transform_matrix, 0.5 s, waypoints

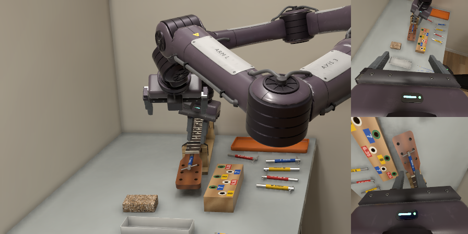R 608 -170 156, 20 -9 -98, 98 6 20, 30. L 517 159 344, 30 -67 -68, -93 -36 -5, 110. Camera -9 1330 711, 40 -87 -29, -92 -39 -7
right matrix: -0.038 0.979 0.200 0.608 0.994 0.057 -0.093 -0.170 -0.102 0.195 -0.975 0.156; gripper: 0.030
left matrix: 0.218 -0.930 0.295 0.517 -0.648 -0.364 -0.669 0.159 0.730 -0.046 -0.682 0.344; gripper: 0.110

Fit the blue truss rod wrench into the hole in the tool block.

right matrix: -0.267 0.963 0.044 0.624 0.951 0.271 -0.147 -0.147 -0.153 0.003 -0.988 0.124
left matrix: 0.217 -0.930 0.295 0.517 -0.648 -0.363 -0.669 0.160 0.730 -0.046 -0.682 0.344
